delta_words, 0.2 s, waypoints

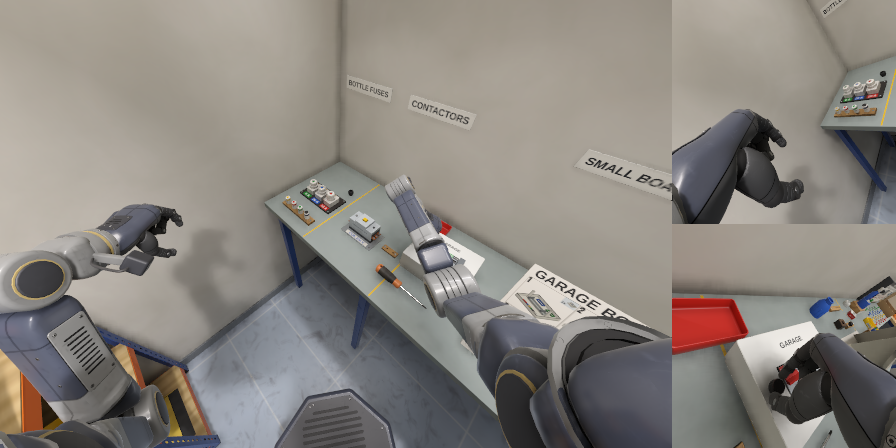R 304 622 501, 3 100 -2, 98 -3 -18, 11, tips 16 29 124, 15 64 126, 7 45 62, -10 43 56, -22 42 51. L -345 378 306, 0 92 39, 0 39 -92, 32, tips 15 -15 125, 15 -78 126, 7 -44 74, -10 -40 66, -22 -39 59. Base. Camera 725, 0 74 67, 100 0 0

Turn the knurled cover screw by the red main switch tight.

R left 1 near 1 ccw 24 open 1t499500500i500501500m500500500r500500500l501500500 L near 1 close 1t500500500i500500500m500500500r500500500l501500500 B500500500
